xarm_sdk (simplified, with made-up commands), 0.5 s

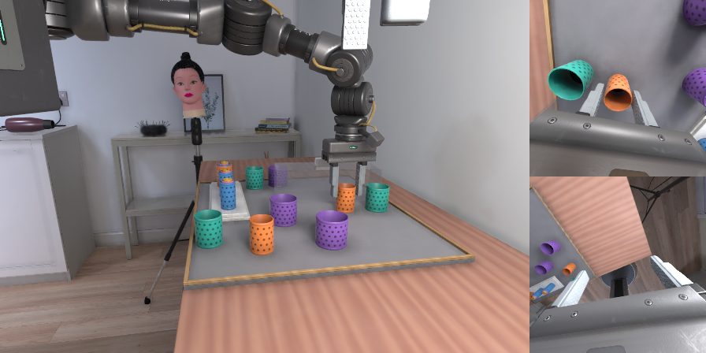R 574 -137 1134, 0 0 -100, 0 -100 0, 110. L 660 357 856, 0 0 -100, -98 -22 0, 49. Camera 517 -375 1094, -6 96 -27, 100 6 -1
right.set_servo_cartesian([574.1, -136.5, 1134.0, 180.0, 0.0, 0.0])
right.set_gripper_position(850)
left.set_servo_cartesian([659.8, 357.5, 856.0, -179.9, 0.0, -77.5])
left.set_gripper_position(375)

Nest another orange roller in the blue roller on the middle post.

right.set_servo_cartesian([573.9, -136.3, 1134.2, 180.0, 0.0, 0.0])
left.set_servo_cartesian([653.8, 358.6, 874.9, -179.9, 0.0, -77.5])
left.set_gripper_position(305)
